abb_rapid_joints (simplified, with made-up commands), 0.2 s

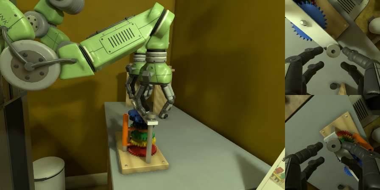R joints -5 -47 66 101 71 -154 -69, 349 -153 188, 8 9 -99, -79 62 0, 38, tips 19 -27 147, 18 27 146, -18 27 146, -18 -27 146. L joints -23 -45 85 72 59 -147 29, 371 76 185, 0 0 -100, -60 80 0, 38, tips 19 27 146, 18 -27 147, -18 -27 147, -18 27 147. Torso joints 792. Base. Camera 146 -605 335, 33 92 -20, 94 -33 5
T_ROB_R: MoveAbsJ [-5.0,-46.7,66.0,100.9,71.1,-154.4,-68.9], v10, fine, tool0;
T_ROB_R: g_MoveTo 37.6;
T_ROB_R: Set_thumb [18.5,-27.1,146.5];
T_ROB_R: Set_index [18.4,26.5,146.2];
T_ROB_R: Set_middle [-18.4,26.6,146.5];
T_ROB_R: Set_ring [-18.4,-26.6,146.5];
T_ROB_L: MoveAbsJ [-22.6,-44.9,85.5,71.5,59.4,-146.9,28.6], v10, fine, tool0;
T_ROB_L: g_MoveTo 38.5;
T_ROB_L: Set_thumb [18.8,27.2,146.5];
T_ROB_L: Set_index [18.4,-27.3,146.6];
T_ROB_L: Set_middle [-18.4,-26.5,146.6];
T_ROB_L: Set_ring [-18.4,26.8,146.6];
Set_torso [791.7];
Set_base [0.0,0.0,0.0];

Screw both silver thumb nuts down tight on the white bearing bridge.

T_ROB_R: MoveAbsJ [-8.3,-45.7,68.4,96.9,76.3,-163.4,-75.8], v80, fine, tool0;
T_ROB_R: g_MoveTo 37.3;
T_ROB_R: Set_thumb [18.5,-27.5,146.4];
T_ROB_R: Set_index [18.4,26.2,146.1];
T_ROB_R: Set_middle [-18.4,26.3,146.6];
T_ROB_R: Set_ring [-18.4,-26.2,146.5];
T_ROB_L: MoveAbsJ [-22.2,-46.3,85.9,72.4,59.3,-146.8,45.3], v30, fine, tool0;
T_ROB_L: g_MoveTo 38.7;
T_ROB_L: Set_thumb [18.8,27.3,146.4];
T_ROB_L: Set_index [18.4,-27.2,146.6];
T_ROB_L: Set_middle [-18.4,-26.3,146.6];
T_ROB_L: Set_ring [-18.4,26.2,146.8];
Set_base [0.0,-0.1,0.0];
